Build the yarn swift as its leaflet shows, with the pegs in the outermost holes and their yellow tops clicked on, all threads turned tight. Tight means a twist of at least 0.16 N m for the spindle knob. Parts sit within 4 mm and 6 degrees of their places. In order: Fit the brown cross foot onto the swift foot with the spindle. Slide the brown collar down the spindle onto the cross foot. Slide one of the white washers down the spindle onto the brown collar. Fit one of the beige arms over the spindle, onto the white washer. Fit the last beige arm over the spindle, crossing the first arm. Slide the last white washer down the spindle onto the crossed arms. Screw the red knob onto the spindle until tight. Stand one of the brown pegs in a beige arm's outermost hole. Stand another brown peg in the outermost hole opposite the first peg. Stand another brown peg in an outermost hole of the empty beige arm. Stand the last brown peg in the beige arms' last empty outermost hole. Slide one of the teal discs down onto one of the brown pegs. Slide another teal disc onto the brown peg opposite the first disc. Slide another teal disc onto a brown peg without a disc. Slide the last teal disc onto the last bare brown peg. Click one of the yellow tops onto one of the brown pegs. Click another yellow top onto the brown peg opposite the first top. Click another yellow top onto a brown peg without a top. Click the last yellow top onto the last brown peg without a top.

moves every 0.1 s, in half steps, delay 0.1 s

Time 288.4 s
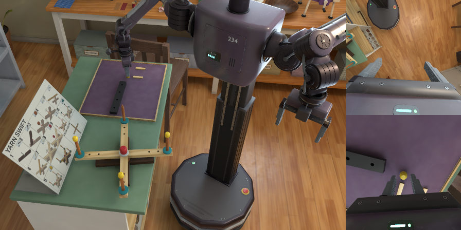C547 R434813622500600500477500597037e484688622 L590696415500600500583500444110e644621469

R501522499
R503512500
R503504500
hold
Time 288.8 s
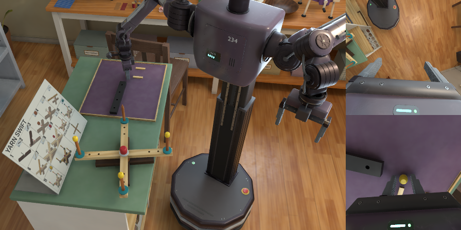C547 R434817622500600500477500597037e483691621 L590696415500600500583500444110e644621469

R500498500500500500463
hold
hold
R503498500
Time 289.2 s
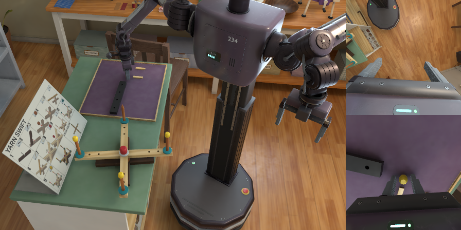C547 R434817622500600500477500597037e482691621 L590696415500600500583500444110e644621469

hold
hold
hold
hold
